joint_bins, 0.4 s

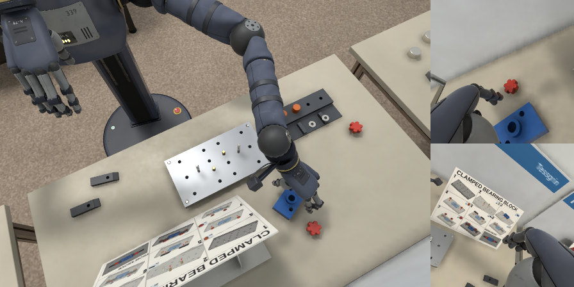R joints 131 10 -84 94 -85 97 -96, 438 54 403, 0 0 -100, 100 0 0, 96, tips 15 -12 123, 21 106 124, 4 106 125, -13 107 122, -28 104 102. L joints 71 48 -66 62 46 -67 53, 694 472 59, 0 0 -100, -80 -60 0, 96, tips 15 11 123, 23 -104 125, 6 -104 126, -10 -40 66, -21 -39 60. Torso joints 680. Base. Camera 826 253 825, -41 6 -91, 26 96 -5

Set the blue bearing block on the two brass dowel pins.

128 128 128 128 128 128 128 255 128 128 128 128 128 128 128 128 128 128 128 128 128 128 128 123 125 129 123 126 134 131 205 128 119 129 128 139 129 128 138 128 128 128 128 128 128 128 128 128 128 128
